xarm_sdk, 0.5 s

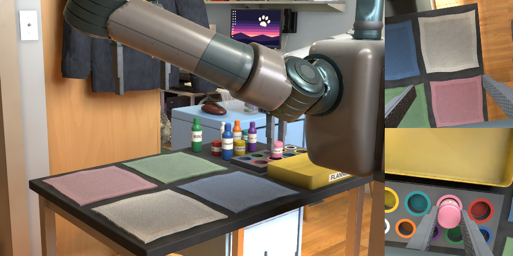R 488 -201 830, 0 -1 -100, 3 100 -1, 41. L 473 340 1074, 0 0 -100, 0 100 0, 128. Base. Camera -639 1108 1274, 75 -63 -22, -64 -77 1
right.set_servo_cartesian([488.5, -201.2, 829.5, -179.7, 0.0, 178.3])
right.set_gripper_position(272)
left.set_servo_cartesian([472.6, 340.0, 1073.6, -179.9, -0.1, -180.0])
left.set_gripper_position(850)
base.move(0.0, 0.0, 0.0)

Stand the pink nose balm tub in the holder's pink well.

right.set_servo_cartesian([488.3, -201.5, 816.5, -179.7, 0.0, 178.3])
right.set_gripper_position(243)
left.set_servo_cartesian([472.6, 339.9, 1073.6, -179.9, -0.1, -180.0])
base.move(0.2, 0.0, 0.0)
